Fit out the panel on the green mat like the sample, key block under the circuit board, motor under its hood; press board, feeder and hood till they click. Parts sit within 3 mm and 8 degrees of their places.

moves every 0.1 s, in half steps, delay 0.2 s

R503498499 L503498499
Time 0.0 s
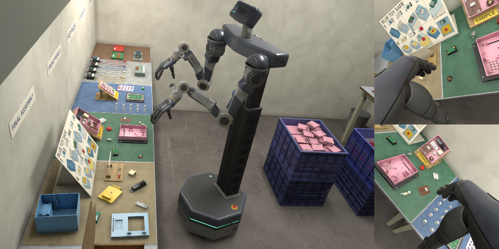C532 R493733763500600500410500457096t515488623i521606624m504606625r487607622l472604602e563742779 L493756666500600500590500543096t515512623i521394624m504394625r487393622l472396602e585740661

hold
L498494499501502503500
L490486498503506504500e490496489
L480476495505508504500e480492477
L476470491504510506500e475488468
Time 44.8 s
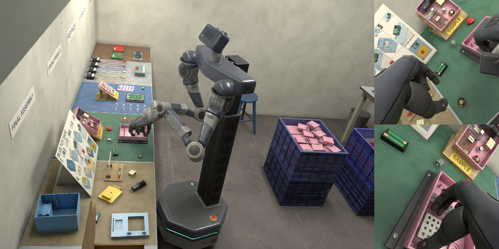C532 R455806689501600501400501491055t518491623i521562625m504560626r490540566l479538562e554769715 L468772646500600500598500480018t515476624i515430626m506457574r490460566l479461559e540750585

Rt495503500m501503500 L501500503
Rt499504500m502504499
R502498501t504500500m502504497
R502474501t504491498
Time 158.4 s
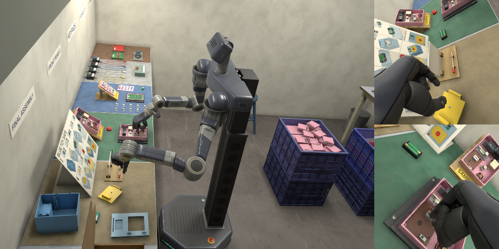C532 R459801691497600498406497465000t521544581i517546624m506544574r490540566l478539560e551764740 L452773567499600500543500410011t515472624i515434625m507457574r490460566l479461560e535733532

Re501498508
R512542505i499503501e497494512
Ri499504501e499496508
hold
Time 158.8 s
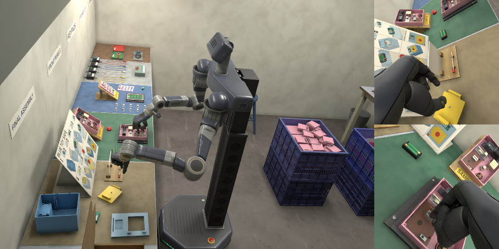C532 R459801691497600498406496465000t521544581i517546624m506544574r490540566l478539560e550762742 L452773567499600500543500410011t515472624i515434625m507457574r490460566l479461560e534733532

hold
hold
R508530505 Lt500509500i500492500
R506520503i499505502 Lt500517500i500483500
R502504502 Lt501524500i500476500
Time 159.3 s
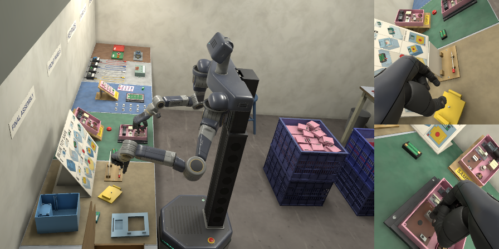C532 R459801691497600498406496465000t521544580i517546624m506544574r490540566l478539560e550761743 L452773567499600500543500410011t515472624i515434625m507457574r490460566l479461560e534733532

R500488502 Lt501527500i500474500
R492470503 Lt500525498i500476498
R481458508i500501500 Lt500517498
R454464516i500499500
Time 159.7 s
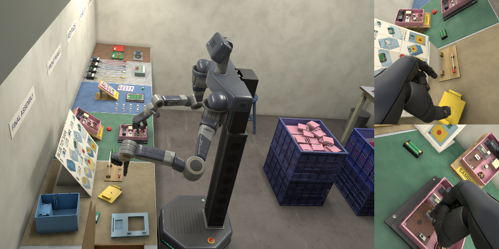C532 R459800692500600499406500465000t521544581i517549625m506544574r490540566l478539560e548762743 L451773567500600500543500410047t515495625i515409626m507457574r490460566l479461560e534733532

R430478522i500499500
R418492525
R418504525500500502500e433472514
R440512519
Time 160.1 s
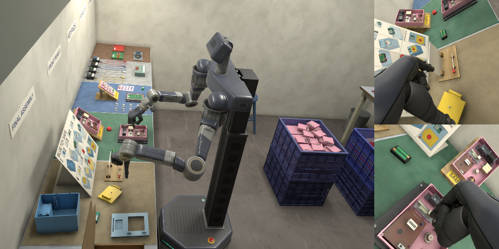C532 R449793695501600500406501465000t521544581i517548625m506544574r490540566l478539560e537759745 L452772567499600500543500410072t515512623i515395624m507457574r490460566l479461560e535733532

R465518511
R488520505
R500522502
R504524502
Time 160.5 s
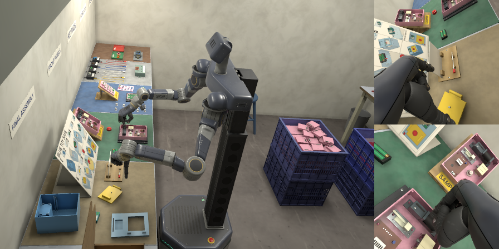C532 R435795699501600500407500465000t521544581i517547624m506544574r490540566l478539560e526755747 L451773567499600500543500410072t515512623i515395624m507457574r490460566l479461560e535733532

R504522502
R506520503
R510526503
R510532505
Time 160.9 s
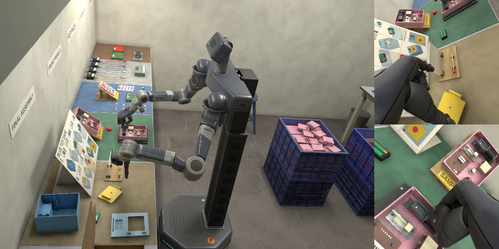C532 R434798699499600499406499465000t521544580i517546624m506544574r490540566l478539560e527757746 L451773567499600500543500410072t515512623i515395624m507457574r490460566l479461560e535733532

R510536505
R510538505i500503501
R512540505
hold
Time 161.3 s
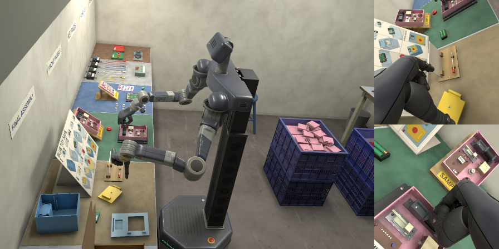C532 R434799699497600499406497465000t521544580i517546624m506544574r490540566l478539560e528757745 L452773567499600500543500410072t515512623i515395624m507457574r490460566l479461560e535733532

R512542505i499504501
hold
Ri499503501
R514542505
hold
Ri499504501
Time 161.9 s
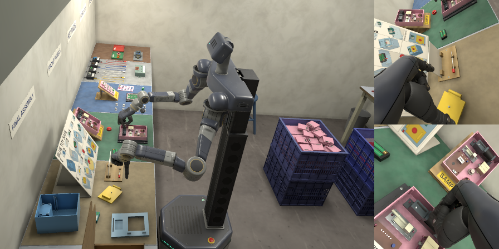C532 R434799699496600499406496465000t521544580i518545624m506544574r490540566l478539560e529757745 L452773567499600500543500410072t515512623i515395624m507457574r490460566l479461560e534733532

R512542505
L498500504
L496500504
hold
hold
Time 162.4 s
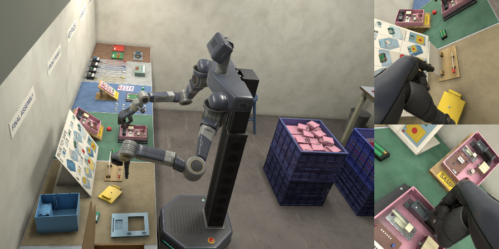C532 R434799699496600498406496465000t521544580i518546624m506544574r490540566l478539560e529758745 L452773567499600500543500410072t515512623i515395624m507457574r490460566l479461560e534733532

L500498504
hold
Ri499505501
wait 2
R510530503i499505501
R508520503i499505501
R504504502i499506501
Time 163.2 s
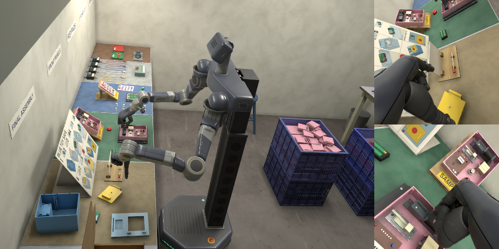C532 R434799699497600499406496465000t521544580i518546624m506544574r490540566l478539560e529758745 L451773567499600500543500410072t515512623i515395624m507457574r490460566l479461560e534733532

R504488502i499506501
R507470507i499507501e495486516
R517458516i499504501
R533480533i500501500
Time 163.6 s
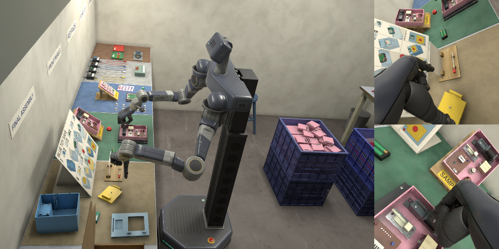C532 R435797699500600500406500465000t521544580i517548624m506544574r490540566l478539560e527757746 L451773567500600500543500410072t515512623i515395624m507457574r490460566l479461560e534733532

R544508544i500499500
R539528540i500501500
R526534528
R513532513i500501500
